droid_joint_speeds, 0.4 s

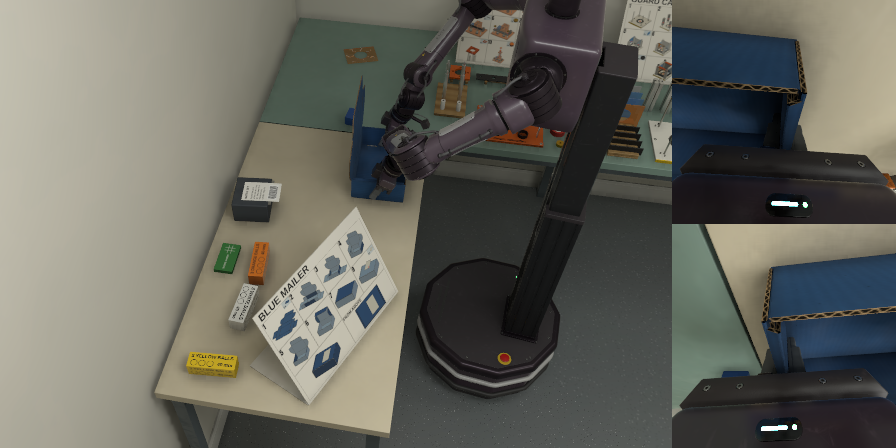R joints 57 37 -107 83 -26 -32 113, 492 -160 846, 39 6 -92, -15 99 0, 9. L joints 56 23 -108 81 -39 -46 145, 457 83 845, 39 6 -92, -15 99 0, 9. Torso joints 926. Base. Camera 140 1502 2382, 19 -62 -76, -95 -30 0

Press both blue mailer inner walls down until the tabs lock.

[-0.05, -0.03, -0.05, -0.07, 0.18, 0.01, -0.09, 0.94, -0.03, -0.04, -0.08, -0.07, 0.18, -0.06, -0.06, 0.94, -0.004, 0.000, 0.000, 0.000]
